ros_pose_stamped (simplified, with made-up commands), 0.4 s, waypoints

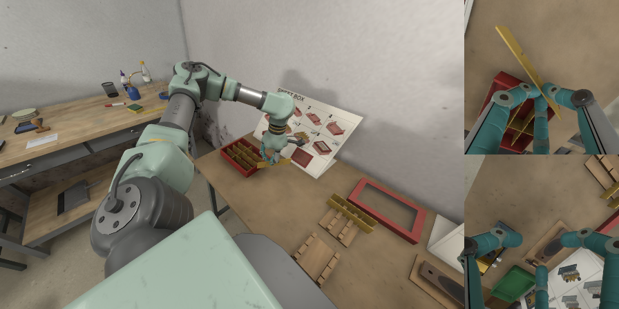R 460 -202 1040, 0 0 -100, 98 17 0, 53, tips 0 -35 136, 30 18 136, -30 17 136. L 482 322 948, 1 -3 -100, -48 -88 2, 2, tips 0 9 147, 6 -5 147, -7 -5 147. Base. Head 52 43. Camera 77 66 1410, 45 57 -69, 79 -62 0
right_pose: {position: {x: 0.4604, y: -0.2019, z: 1.0399}, orientation: {x: -0.643, y: -0.766, z: 0.000, w: 0.001}}
right_gripper: {position: 0.0533}
right_thumb: {thumb_x: 0.0000, thumb_y: -0.0348, thumb_z: 0.1361}
right_index: {index_x: 0.0299, index_y: 0.0175, index_z: 0.1359}
right_middle: {middle_x: -0.0298, middle_y: 0.0174, middle_z: 0.1358}
left_pose: {position: {x: 0.4816, y: 0.3217, z: 0.9482}, orientation: {x: 0.969, y: -0.246, z: 0.009, w: 0.013}}
left_gripper: {position: 0.0016}
left_thumb: {thumb_x: 0.0000, thumb_y: 0.0092, thumb_z: 0.1472}
left_index: {index_x: 0.0062, index_y: -0.0052, index_z: 0.1465}
left_middle: {middle_x: -0.0074, middle_y: -0.0054, middle_z: 0.1466}
base: {forward: 0.0000, left: 0.0000, turn_left: 0.000}
head: {pan: 0.905, tilt: 0.754}

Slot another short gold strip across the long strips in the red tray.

right_pose: {position: {x: 0.4604, y: -0.2018, z: 1.0399}, orientation: {x: -0.643, y: -0.766, z: 0.001, w: 0.000}}
right_gripper: {position: 0.0534}
right_index: {index_x: 0.0299, index_y: 0.0173, index_z: 0.1360}
right_middle: {middle_x: -0.0298, middle_y: 0.0175, middle_z: 0.1357}
left_pose: {position: {x: 0.4626, y: 0.4443, z: 0.9440}, orientation: {x: 1.000, y: -0.023, z: 0.006, w: 0.015}}
left_gripper: {position: 0.0004}
left_thumb: {thumb_x: 0.0000, thumb_y: 0.0046, thumb_z: 0.1451}
left_index: {index_x: 0.0016, index_y: -0.0018, index_z: 0.1437}
left_middle: {middle_x: -0.0041, middle_y: -0.0029, middle_z: 0.1446}
base: {forward: 0.0000, left: -0.0001, turn_left: 0.000}
